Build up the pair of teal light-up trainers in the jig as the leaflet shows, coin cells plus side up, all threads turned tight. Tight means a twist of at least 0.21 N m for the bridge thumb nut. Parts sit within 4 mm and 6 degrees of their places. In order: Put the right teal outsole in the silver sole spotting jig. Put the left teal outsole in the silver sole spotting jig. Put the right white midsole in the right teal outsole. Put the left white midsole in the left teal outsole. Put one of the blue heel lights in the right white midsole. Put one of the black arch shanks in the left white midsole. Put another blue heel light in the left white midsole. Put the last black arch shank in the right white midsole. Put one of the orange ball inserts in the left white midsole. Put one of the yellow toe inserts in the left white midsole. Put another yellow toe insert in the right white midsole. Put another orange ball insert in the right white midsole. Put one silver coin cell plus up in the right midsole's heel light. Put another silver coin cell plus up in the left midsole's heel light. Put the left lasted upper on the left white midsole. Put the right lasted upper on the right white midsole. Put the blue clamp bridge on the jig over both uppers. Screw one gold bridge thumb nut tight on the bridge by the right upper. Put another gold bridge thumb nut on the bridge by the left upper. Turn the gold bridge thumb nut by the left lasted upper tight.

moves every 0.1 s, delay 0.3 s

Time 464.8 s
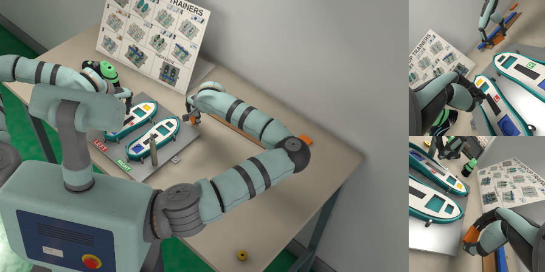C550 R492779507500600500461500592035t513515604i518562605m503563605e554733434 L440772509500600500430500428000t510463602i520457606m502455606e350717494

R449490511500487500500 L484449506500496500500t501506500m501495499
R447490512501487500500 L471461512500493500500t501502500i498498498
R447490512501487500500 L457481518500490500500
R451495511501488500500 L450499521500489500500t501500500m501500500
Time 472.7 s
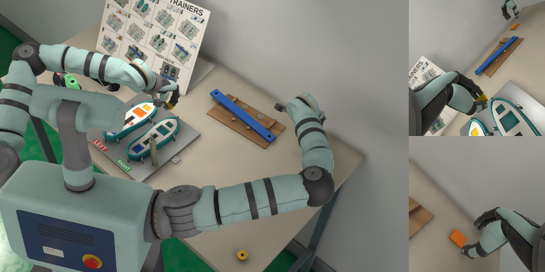C550 R584780494500600500573500569048t513509605i518570605m503569605e562724403 L476769505500600500431500428012t513473604i518449605m503448605e385714497

L499509499
L499502499
hold
hold
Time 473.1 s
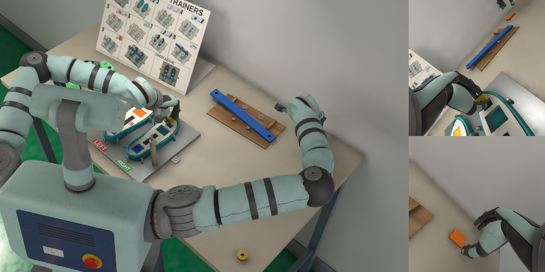C550 R584780494500600500573500569048t513509605i518570605m503569605e562724403 L476780504500600500431500428012t513473604i518449605m503448605e386721499

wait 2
R498498500 L497498500
R497497500 L496498500
L497499500
hold
